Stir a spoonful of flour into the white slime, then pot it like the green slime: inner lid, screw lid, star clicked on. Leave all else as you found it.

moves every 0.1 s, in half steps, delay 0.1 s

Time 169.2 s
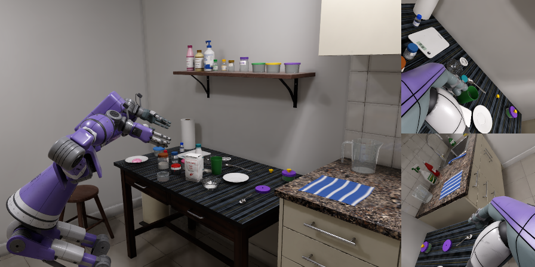C513 R451580605561533572565530430096t515488623i521606624m504606625r487607622e380575521 L447582694586535464478462410096t515512623i521394624m504394625r487393622e376599743

hold
R500496500 L500496500
R498488500e494486501 L498488500e511504492
R498476498e490472500 L498476500e518502487
R498466498e490460500 L498466498e516492485
R498460500e488452502 L498458498e513482483
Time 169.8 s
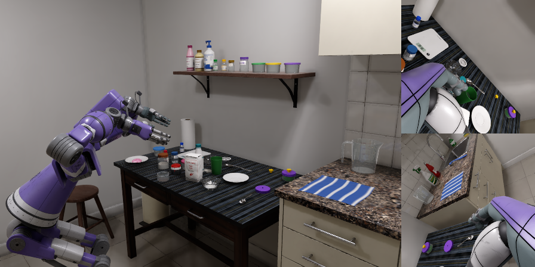C513 R450576605561533572565530430096t515488623i521606624m504606625r487607622e378572522 L446578694586535464478462410096t515512623i521394624m504394625r487393622e378599741

R500452500e487448504 L500452500e515478481
R500452500e488450502 L500452500e511474484
R500458500e490454502 L500458500e506474487
R500460500500500498500e490456502 L502460500500500498500e504474489
R500464500e492458501 L502464500e505476491
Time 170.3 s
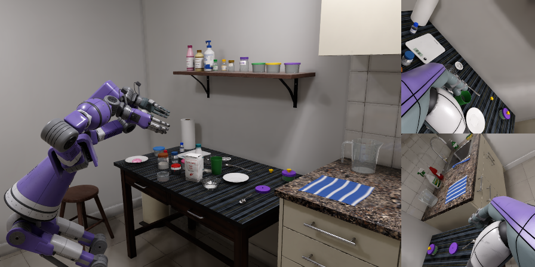C513 R450563605561533572566529430096t515488623i521606624m504606625r487607622e375559522 L446565693586535463477462410096t515512623i521394624m504394625r487393622e381593737

R500462500e492456501 L500462500e504474489
R500462500e494458501 L500462500e502472489
R500458500e492456501 L500460500e502468489
R500462500e492456501 L500462500e501468492
R500460500e492456501 L500460500e501466492
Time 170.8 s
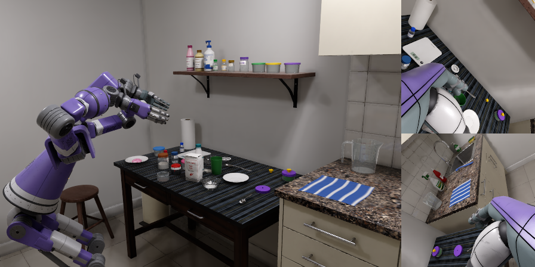C513 R450552605561533572566529430096t515488623i521606624m504606625r487607622e373547523 L446555694587534463477462410096t515512623i521394624m504394625r487393622e382585734

R500462500e494458501 L500462500e499466494
R500462500e494458501 L500462500e499464494
R500460500e492456501 L500460500e499464494
R500460500e492456501 L500460500e499464494
R500458500e492454503 L500458500e499464494
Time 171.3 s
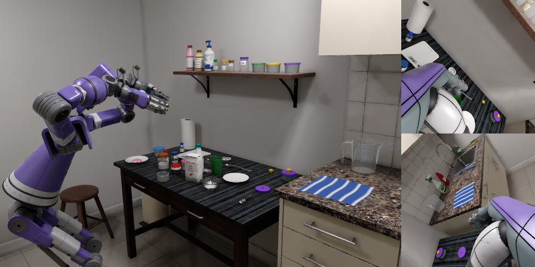C513 R450541605561533572566529430096t515488623i521606624m504606625r487607622e371535524 L446544693587534463477462410096t515512623i521394624m504394625r487393622e382576733

R500460500e492456503 L500460500e499464494
R500462500e494458501 L500462500e499466494
R502462500e494456501 L502464500e499468492
R502466500e494454503 L502466500e499470492
R502472500e494454501 L502474502e495474495
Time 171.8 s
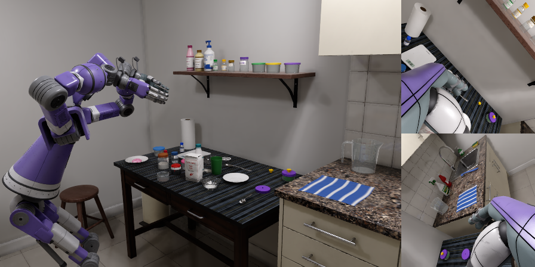C513 R450530605561533572566529430096t515488623i521606624m504606625r487607622e369522524 L446533693587534463477462410096t515512623i521394624m504394625r487393622e382566731

R502484502500500502500e496464501 L502484502e493482497
Re500482502 L502496502500500502500
hold
R500500500
hold
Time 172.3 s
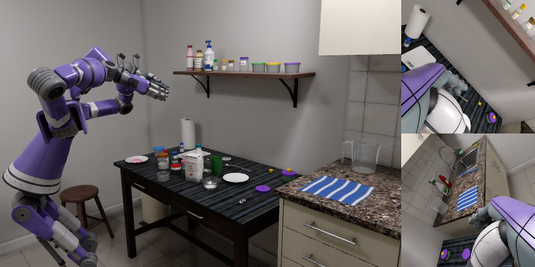C513 R451528605561533572565530430096t515488623i521606624m504606625r487607622e369515525 L447531694586535463478462410096t515512623i521394624m504394625r487393622e381562730

hold
hold
R500498500502500502500
R500500500511500504500
R500502502521498506500e498512490
R501502506535498512500e496514489
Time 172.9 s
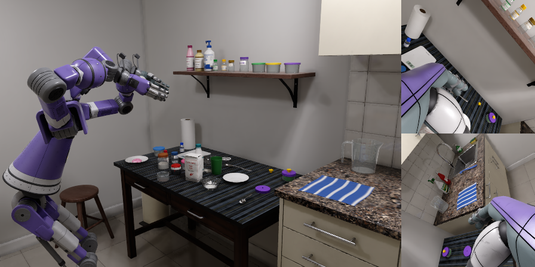C513 R451528606560531574565535432096t515488623i521606624m504606625r487607622e369516524 L447530694586535463478462410096t515512623i521394624m504394625r487393622e381562730

R501500508548496518500e499522484
R502498510561496522500e502532477
R500494510574496528500e504540475
R502488510587496534500e505546473
R503476508596496540500e507552472
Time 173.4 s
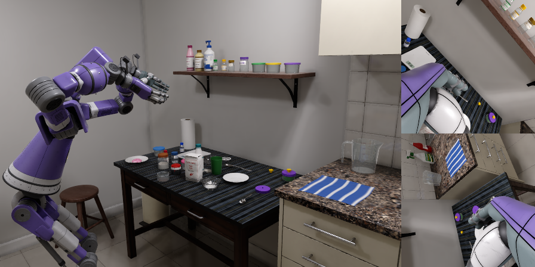C513 R451526609555497584555577467096t515488623i521606624m504606625r487607622e369523519 L447530694586535463478462410096t515512623i521394624m504394625r487393622e381562730

R507468503607494546500e512560474
R511460494619492553500e516568473
R517454481626490557500e518572477
R527454467631486563500e523576482
R537456455638482568500
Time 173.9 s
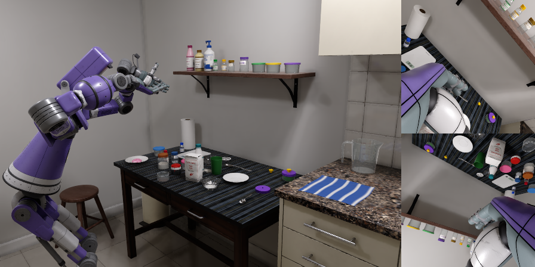C513 R455514605566446552510575566096t515488623i521606624m504606625r487607622e373539512 L447530694586535463478462410096t515512623i521394624m504394625r487393622e381562730

R549466443640480569500
R561484433642476571500
R573504427646474570500
R579528431642474569500e548572518
R585556439640474567500e547570522
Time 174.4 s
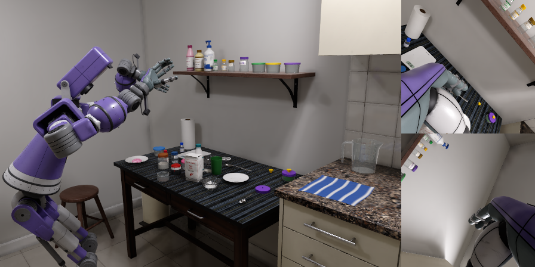C513 R472511586595469502481447582096t515488623i521606624m504606625r487607622e382561512 L447530694586535463478462410096t515512623i521394624m504394625r487393622e381562730

R585582453639478565500e552564532
R582604470633484562500e553558537
R573620489624490560500e554552543
R561628510611496556500e550542544
R545634527603502555500e551538550
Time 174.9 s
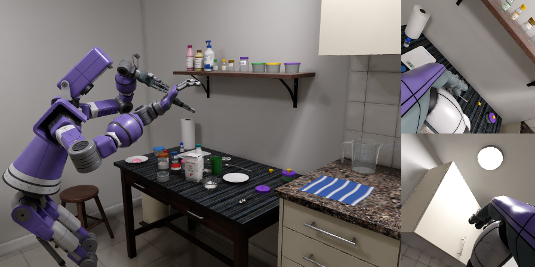C513 R494539578596522515526407474096t515488623i521606624m504606625r487607622e396577520 L447530694586535464478462410096t515512623i521394624m504394625r487393622e381562730

R529632540590508551500e550532552
R514622546573512548500e543526549
R500612549563516546500e541518550
R490598546548518540500e534514543
R485584543537518536500e532508541
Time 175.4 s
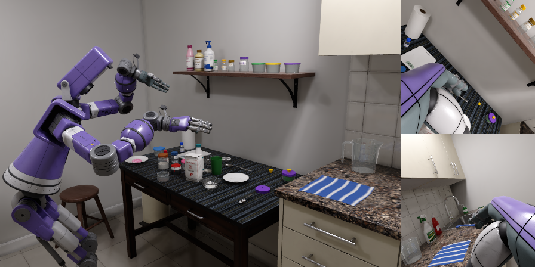C513 R498573590583545532549468419096t515488623i521606624m504606625r487607622e408585533 L447530694586535464478462410096t515512623i521394624m504394625r487393622e381562730

R482568538529516529500e527506536
R481552530520514523500e519504527
R482540523515510518500e514502522
R487524517510508512500e511498516
R493514507503504508500
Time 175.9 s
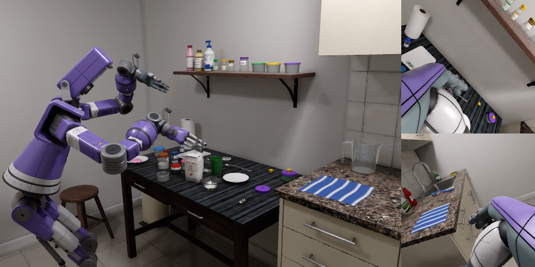C513 R493589599576556534542498409096t515488623i521606624m504606625r487607622e414587542 L447530694586535463478462410096t515512623i521394624m504394625r487393622e381562730

hold
R500500500
R500500500
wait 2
Lr500502501
Li501500500m501500500r500525500
Li502500500m502500500r501555484
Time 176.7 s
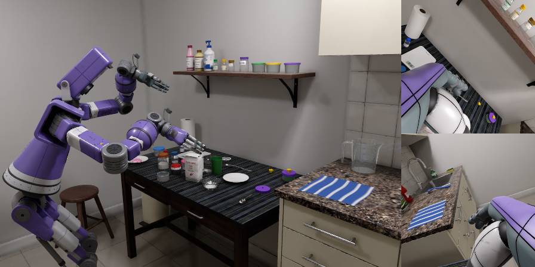C513 R492590599575557533541500409096t515488623i521606624m504606625r487607622e415587543 L447530694586535463478462410096t515512623i521394624m504394625r487395622e381562730

Li502500500r502559458
Lr502538446
Lr501511464
Lr501501484
Lr501500495
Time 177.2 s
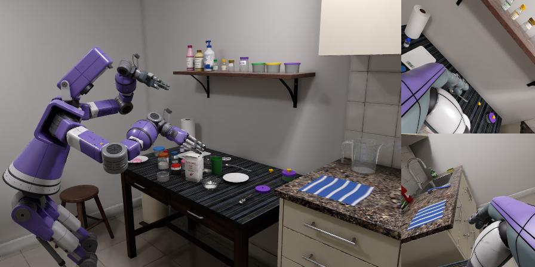C513 R492590599575557533541500409096t515488623i521606624m504606625r487607622e415587543 L447530694586535463478462410096t515512623i523394624m506394625r489459569e381562730

R497502505r500498500 L500504500502502498500t500497501i501506501m500503500
R485512519502494500500t500508502i500496501m500498500 L500516502505512495500t500495501i501508501m500505500r500500499e477516522
R470522536502488498500t500502501i500498501 L499530504510522490500m500505500e455530542
R455534555504482497500t500511503i500494502m500495501 L495544505517534483500t500495501m500505500e434556552
R445542568506478497500t500497499i500501500m500499500 L495554505523542478500i500501500m500501500e423580548
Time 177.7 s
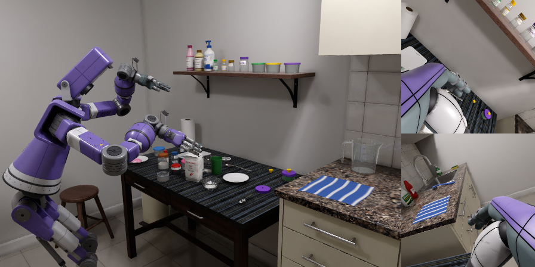C513 R488594605573556538546500411096t515492624i521603625m504605625r488605622e415589543 L447535694583532455465469412092t515507624i524402625m506399625r490460566e376566735

R440546573506476497500 L495558505524546476500t500488502i499506501m500505500r500500499e416590541
R438548576504474497500i500503499 L495560505524548476500t500498500i499500500m500502500r500501500
R438546576503474495500m500501500 L494558503524548476500t500493501i500503501m500505500r500500499
R438546576505476495500e491534520 L496558503526548473500t500504499i500497500m501500500r500500501
R438548576506476497500e492532522 L496560503526550473500
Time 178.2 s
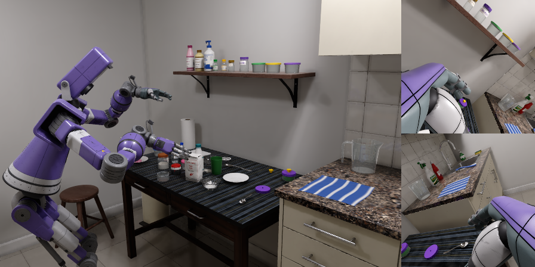C513 R471606626564552557565502424096t515490623i521604625m504604625r488605622e412598546 L444551694565529429426500433080t515499625i524405626m506404625r490460565e353586745

R442546573506474497500e490534524 L496556503524548476500i500498499
R443546571504476497500e490536524 L498554502522546476500m500499500
R446540566504478497500e492532526 L499548504520542476500
R447540568504478497500e491532528 L499548504523540478500e507540483
R447544568504478497500e489532528 L500552502523542478500
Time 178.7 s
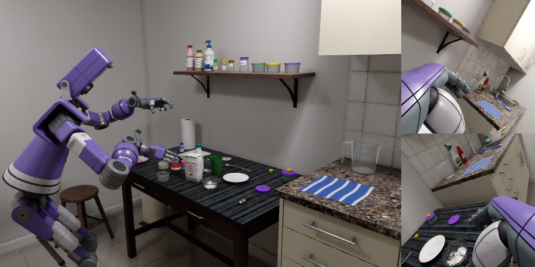C513 R454618646551547571580502441096t515490623i521603625m504604625r488605622e410607553 L443566694538535414409530472085t515503625i524403625m507403625r490460566e338590748

R447542568506476497500e489532528 L498552500522544476500
R443546571506476497500e487532533 L498554498524546474500
R438548576506474497500e486532537 L495556497526550473500
R438546578506474497500e484530539 L495554497528550473500
R442546573504476497500e484528539 L498554498526548473500
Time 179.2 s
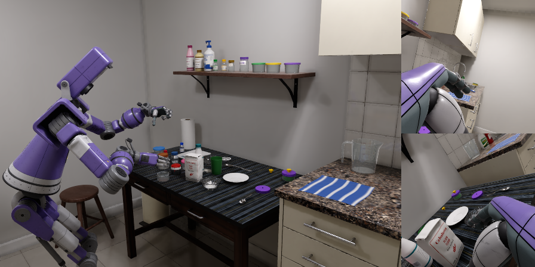C513 R438630667535543583592502461096t515490623i521603625m504604625r488605622e407616563 L441581694509549413417551520085t515503625i524403625m507403625r490460566e349603739

R445544570503476495500e472536537 L498554498526546475500
R451538559504480497500e467536530 L497558496528548475500
R467526542504486499500 L495556497528548475500
R482514523502492500500 L495554495526546475500
L495556495526548475500
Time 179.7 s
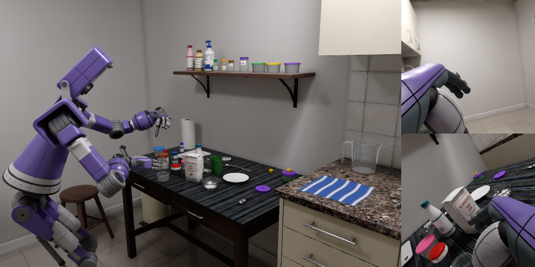C513 R425640683521539590597500477096t515490623i521603625m504604625r488605622e400624572 L439597694488569428450558564085t515503625i524403625m507403625r490460566e366600731

L495554497526546475500
L493556495528548475500
L493554495526548475500e539468479
L493556493526548475500e532462486
L493554495526546475500e525466490
